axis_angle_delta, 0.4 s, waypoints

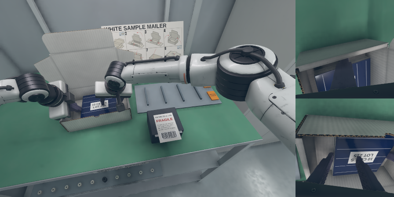R 552 171 900, 34 32 -88, -24 94 25, 60. L 517 314 891, 41 3 -91, 88 26 41, 0. Base. Head 0 48. Camera 149 0 1371, 67 0 -74, 0 -100 0

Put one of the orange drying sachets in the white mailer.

right position: -1.0 -0.9 4.4; rotation: 0.65 0.06 -0.75 1.0; gripper: 6.0
left position: -1.4 0.4 4.3; rotation: -0.90 -0.15 -0.41 0.5
base: 0.0 0.0 0.0
